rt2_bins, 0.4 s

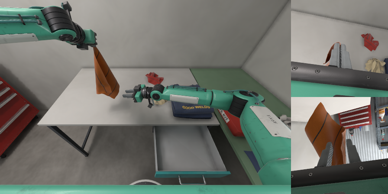R 622 122 1010, 28 91 -32, -95 30 0, 31. L 708 269 1272, 82 -1 -57, 0 -100 1, 2. Base. Head 0 45. Camera 137 1 1469, 70 0 -71, 0 -100 0

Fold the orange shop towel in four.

0 128 128 128 128 128 128 183 128 128 128 128 128 128 255 128 128 128 128 128
